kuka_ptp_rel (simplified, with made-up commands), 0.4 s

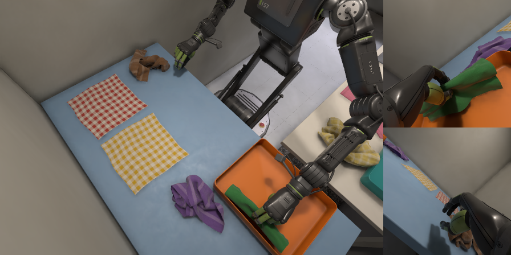R joints -26 28 -12 128 -22 -29 38, 396 -208 59, 58 0 -81, 80 18 58, 21, tips 15 29 125, 24 65 125, 6 64 125, -10 40 66, -21 39 59. L joints 38 58 -47 66 70 -15 0, 620 485 73, 41 -1 -91, -91 0 -41, 5, tips 15 -39 123, 23 -59 125, 6 -59 124, -10 -43 56, -22 -42 51. Torso joints 440. Base. Camera 869 363 830, -34 -32 -88, -76 65 5

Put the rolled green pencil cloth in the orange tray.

R: GRIP(20.2)
L: PTP_REL {A1 -0.28, A2 -0.60, A3 -0.59, A4 -1.19, A5 1.92, A6 1.56, A7 -2.18}
L: GRIP(0.0)
